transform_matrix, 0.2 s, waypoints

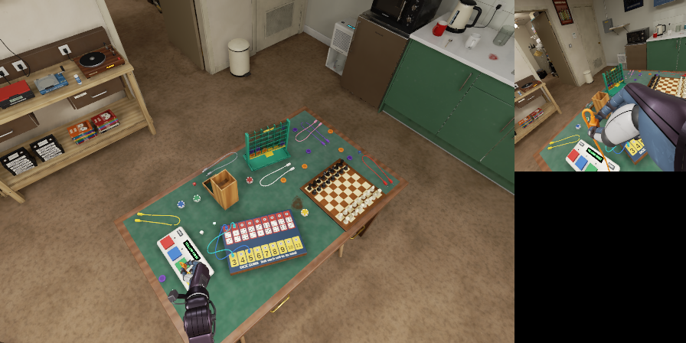R 474 -357 563, 45 69 -57, 84 -54 0, 1, tips 13 29 104, 13 49 106, 5 37 55, -9 35 49, -18 35 44. Base. Camera 185 -581 1472, 59 0 -81, 1 -100 0
matrix: 0.307 0.841 0.445 0.474 0.484 -0.541 0.688 -0.357 0.820 0.004 -0.573 0.563; gripper: 0.001; thumb: 0.013 0.029 0.104; index: 0.013 0.049 0.106; middle: 0.005 0.037 0.055; ring: -0.009 0.035 0.049; little: -0.018 0.035 0.044
base: 0.000 0.000 0.000

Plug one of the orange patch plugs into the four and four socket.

matrix: 0.307 0.841 0.445 0.475 0.484 -0.540 0.688 -0.357 0.819 0.004 -0.573 0.563; gripper: 0.000; thumb: 0.014 0.036 0.102; index: 0.015 0.042 0.103; little: -0.018 0.035 0.045
base: -0.039 -0.048 0.066
